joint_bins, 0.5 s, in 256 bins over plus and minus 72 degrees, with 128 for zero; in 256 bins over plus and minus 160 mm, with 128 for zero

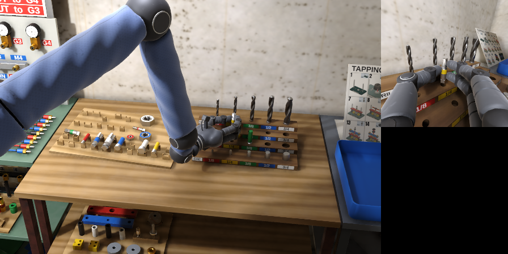R joints -3 113 -85 101 19 -77 -108, 156 -1179 99, 10 -99 1, -99 -10 -2, 9, tips 0 -17 176, 15 14 178, -15 14 178. Torso joints 663. Base. Camera -827 -118 967, 64 -56 -53, -66 -76 1

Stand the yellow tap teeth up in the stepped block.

121 127 131 128 131 123 125 0 128 128 128 128 128 128 128 128 128 128 128 128 128
